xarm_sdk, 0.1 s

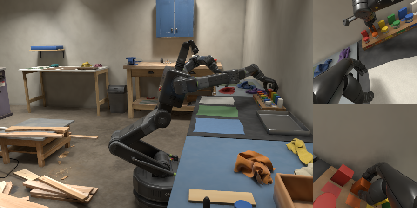R 784 -42 70, 21 -8 -97, 94 -27 23, 19, tips 15 27 124, 24 60 125, 6 62 126, -10 43 56, -22 42 51. L 460 117 101, 0 -9 -100, -100 0 0, 53, tips 14 -13 124, 23 -81 125, 6 -81 125, -10 -40 66, -21 -39 60. Base. Camera -144 -1909 459, 4 97 -24, 100 -5 -2
right.set_servo_cartesian([784.0, -42.0, 69.8, 167.0, 1.2, 73.5])
right.set_gripper_position(169)
right.move_thumb(15.1, 26.9, 124.4)
right.move_index(23.7, 60.5, 125.4)
right.move_middle(6.3, 61.5, 125.6)
right.move_ring(-10.3, 43.1, 56.0)
right.move_little(-22.0, 41.8, 51.1)
left.set_servo_cartesian([460.3, 117.1, 101.4, -179.9, -5.4, -90.3])
left.set_gripper_position(473)
left.move_thumb(14.5, -12.7, 124.5)
left.move_index(23.5, -81.2, 125.1)
left.move_middle(6.1, -81.1, 125.5)
left.move_ring(-10.0, -40.4, 66.3)
left.move_little(-21.0, -39.4, 59.8)
base.move(0.0, 0.0, 0.0)

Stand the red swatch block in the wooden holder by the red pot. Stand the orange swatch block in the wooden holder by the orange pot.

right.set_servo_cartesian([784.1, -42.0, 64.6, 167.0, 1.2, 73.5])
right.set_gripper_position(37)
right.move_thumb(18.6, 49.0, 117.3)
right.move_index(21.5, 47.7, 120.7)
right.move_middle(5.8, 54.4, 123.0)
right.move_ring(-10.6, 42.7, 55.5)
right.move_little(-21.4, 40.9, 51.7)
left.set_servo_cartesian([460.2, 117.0, 101.5, -179.9, -5.4, -90.3])
left.set_gripper_position(476)
left.move_thumb(14.6, -12.9, 124.5)
left.move_index(23.4, -81.4, 125.1)
left.move_middle(6.0, -80.8, 125.5)
left.move_ring(-10.1, -40.5, 65.7)
left.move_little(-20.7, -39.4, 60.0)
